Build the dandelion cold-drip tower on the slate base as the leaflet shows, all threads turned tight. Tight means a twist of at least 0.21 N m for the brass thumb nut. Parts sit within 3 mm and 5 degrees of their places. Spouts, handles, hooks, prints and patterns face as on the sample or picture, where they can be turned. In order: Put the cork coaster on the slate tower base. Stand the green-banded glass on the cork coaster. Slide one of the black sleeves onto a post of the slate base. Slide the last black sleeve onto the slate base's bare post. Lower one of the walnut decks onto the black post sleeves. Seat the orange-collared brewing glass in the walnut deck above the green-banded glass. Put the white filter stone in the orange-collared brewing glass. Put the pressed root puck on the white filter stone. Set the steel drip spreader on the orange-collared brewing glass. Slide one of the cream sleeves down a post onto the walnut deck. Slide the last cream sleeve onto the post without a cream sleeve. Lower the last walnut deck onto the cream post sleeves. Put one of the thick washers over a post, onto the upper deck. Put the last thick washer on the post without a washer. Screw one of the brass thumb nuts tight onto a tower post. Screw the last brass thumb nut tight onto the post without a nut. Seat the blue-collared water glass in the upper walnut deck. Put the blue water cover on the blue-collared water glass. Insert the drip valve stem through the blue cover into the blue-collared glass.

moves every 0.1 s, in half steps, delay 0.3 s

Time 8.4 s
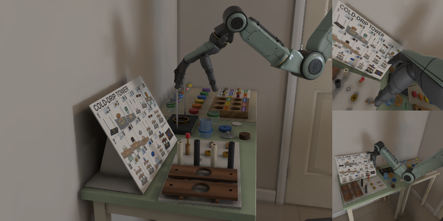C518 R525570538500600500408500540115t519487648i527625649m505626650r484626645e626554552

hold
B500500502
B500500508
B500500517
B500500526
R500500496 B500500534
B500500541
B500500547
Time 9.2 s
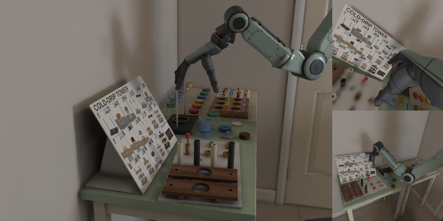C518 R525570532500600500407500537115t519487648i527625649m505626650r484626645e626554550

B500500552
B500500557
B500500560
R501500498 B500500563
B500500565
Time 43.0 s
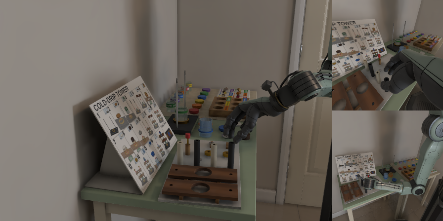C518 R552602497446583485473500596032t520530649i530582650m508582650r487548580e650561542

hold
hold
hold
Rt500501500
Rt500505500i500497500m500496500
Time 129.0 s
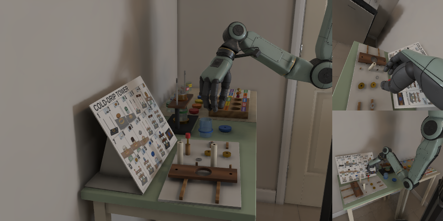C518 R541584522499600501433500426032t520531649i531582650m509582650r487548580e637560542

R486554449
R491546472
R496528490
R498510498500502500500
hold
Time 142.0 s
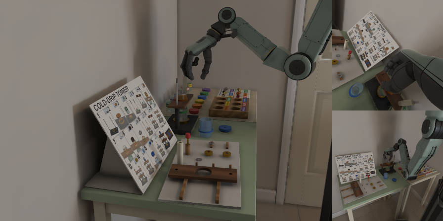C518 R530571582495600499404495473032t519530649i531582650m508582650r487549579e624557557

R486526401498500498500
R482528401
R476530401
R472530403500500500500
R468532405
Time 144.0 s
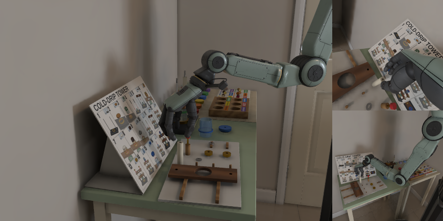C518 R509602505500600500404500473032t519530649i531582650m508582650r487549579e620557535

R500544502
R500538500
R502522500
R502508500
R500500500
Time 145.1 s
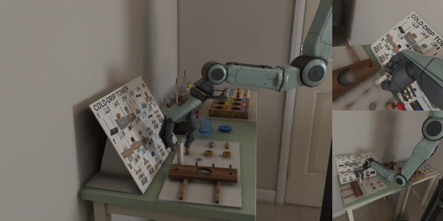C518 R509612505500600500404500473031t519531649i531581650m508582650r487549579e621557535

Rt500501500i500498500m501500500
Rt500506498i499496499m500498499
Rt501511497i499494498m500495498r500500497
Rt501514496i499493498m499493498
Ri499493498r500500496
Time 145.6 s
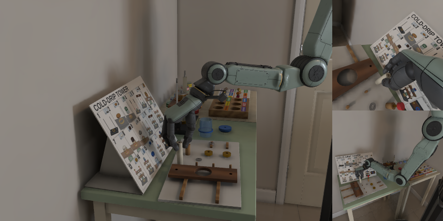C518 R509611505500600500404500473014t519539649i531572650m508573650r487549579e621557535

Rr500500497
Rt501508498i499495499m500497499r500500497
Rt501506498r500500497
R500498500t501505499i499496499m500498499r500500497
R500488500t501504499r500501497
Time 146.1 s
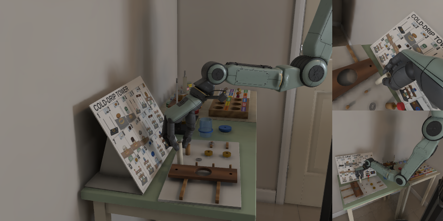C518 R509612505500600500404500473009t519542648i531571650m508571649r487549575e621557535

R500472500i499497499m500499500r500501497
R500450502t501504499i499498499r500501499
R500430506
R501414518m500499499r500500501
R499406530i500497499
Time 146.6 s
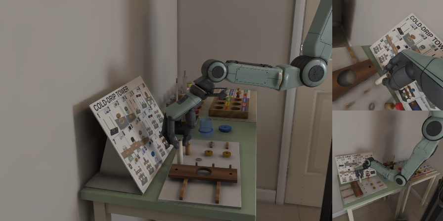C518 R509609505500600500404500473010t519541649i531571650m508571649r487550570e621557535

R500406548t500505499i500496499m500498499
R501412562t501506498r500501500
R499422574t501507498m500497499r499501498
R499428580i499495499
R500436586r500501498
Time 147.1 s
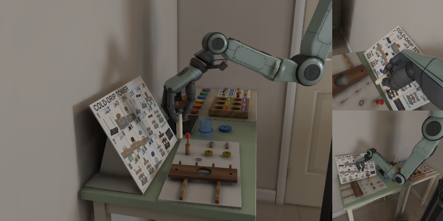C518 R509585512499600500404499473011t519541649i531571650m508571649r487550571e618556536

R500444592i499495498
R500450596
R500452598
R500456598i499496499
R500462598m500497499
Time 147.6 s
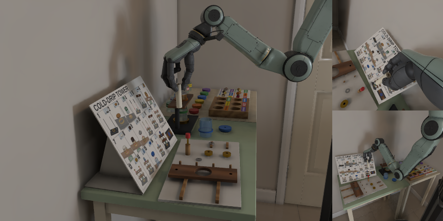C518 R509567534499600500404499473010t519542648i531570650m508571649r486552568e611554543

R500466600t501507498i499495499
R500470602r500500499
R500474602
R500480598
R499490580t500506498i499496498
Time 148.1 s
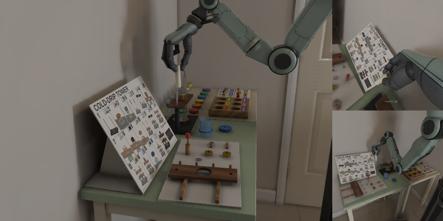C518 R509555561500600499404499473010t519542648i531571650m508571649r487552568e604549555

R500498556t500505499m500498499r500499501
R501500528r500499502
Rt501507498m500497499
R500500498t502508498r500501500
hold
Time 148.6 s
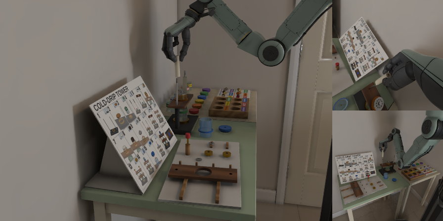C518 R510551585500600499404500473010t519541648i531570650m508571649r487552568e599544567

R500502500t501505499i499497499m500498499
R502504500502502504500r500499501
R502506500502502506500
R502508498502500504500r500499502
R500510500
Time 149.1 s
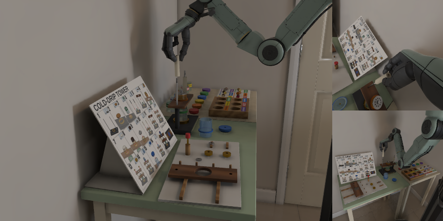C518 R509551586500600500404500473010t519541649i531571650m508570649r487552568e599544567

R500512500
R500510500
R500510500
R500510500
R500508500
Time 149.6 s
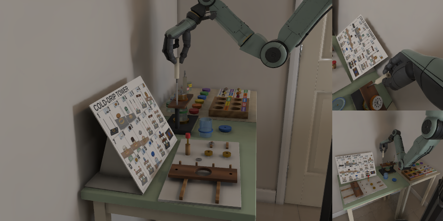C518 R510554586497600501404497473010t519541649i531571650m508570649r487551570e602546566

R500508500
Rm500499500r500499501
hold
Rt501505499
Rm500498499
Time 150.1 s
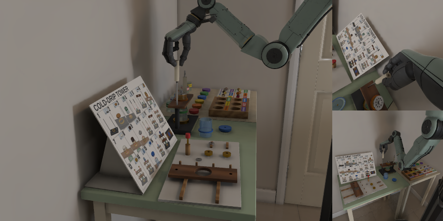C518 R509556586497600501404497473010t519541649i531571650m508570649r487551570e603547565

R502502500
R502506500
R502510500t501504499i499497500
R502512500r500500501
R500512500m500499500
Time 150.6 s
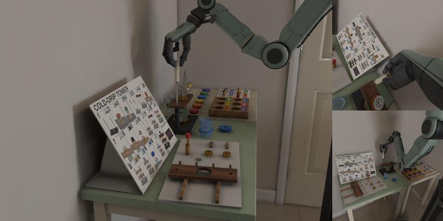C518 R510557586497600501404497473010t519541649i531571650m508571649r487550571e603547565

Rt500504499i500498499
hold
R500506500t500503499r500500501
hold
hold
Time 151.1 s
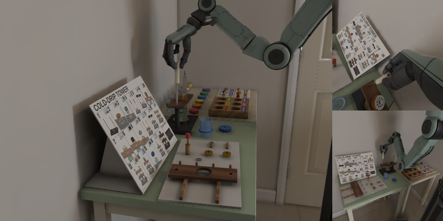C518 R510559586497600501404497473011t519541649i530570650m508571650r487550572e604547565

R500496498t501505499i499497499m500498499
R500490496t501506498r500500499
Rr500500498
Rt500504499i500498499r500500499
R500506500t500505499i500497499
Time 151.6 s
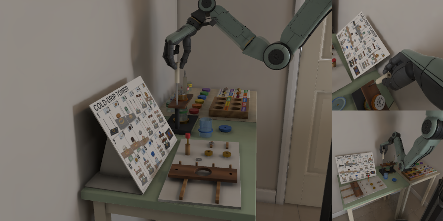C518 R510559586497600501404497473011t519541649i531570650m508571650r487550573e604547565

R500514500t500506499m500497499r500501499
R502512500t501507498r500501498
Ri499497499
Rt501505499
hold
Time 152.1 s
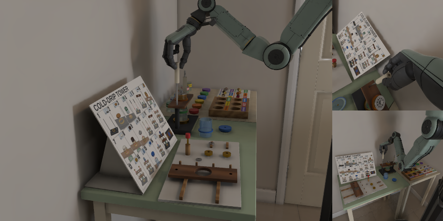C518 R510559586497600501404497473010t519541649i531570650m508571650r487550572e604547564

R500502500
R498522502498500500500m500498499
R498544502t500505499r500500501
R500558502498500500500t500504499i499498500
R500568500r500499502
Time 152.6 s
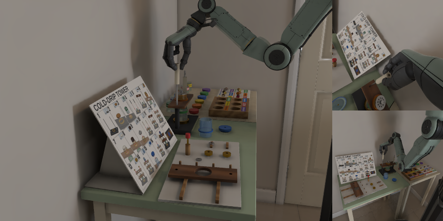C518 R510560586497600501404497473010t519541649i531570650m508571650r487551570e605548564

R500570500
R500562500m500499499
R500544500r500500501
R500524500t500503499i500498499
R502510500r500500502
